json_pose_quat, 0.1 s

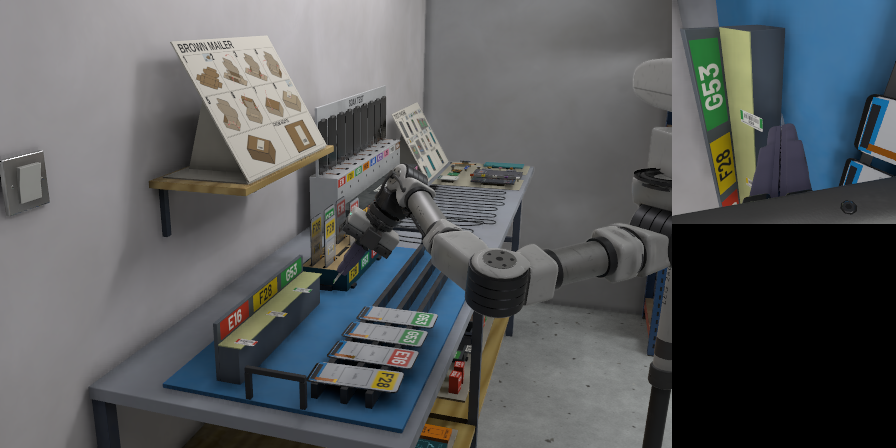R 793 -239 128, 57 -9 -82, -82 6 -57, 0. Camera 894 1137 632, -6 -96 -28, -100 6 -1
{"arm": {"position": [0.793, -0.239, 0.128], "rotation": [0.188, -0.645, 0.703, -0.234], "gripper": 0.000}}

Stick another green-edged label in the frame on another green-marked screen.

{"arm": {"position": [0.766, -0.222, 0.124], "rotation": [0.157, -0.754, 0.620, -0.150]}}
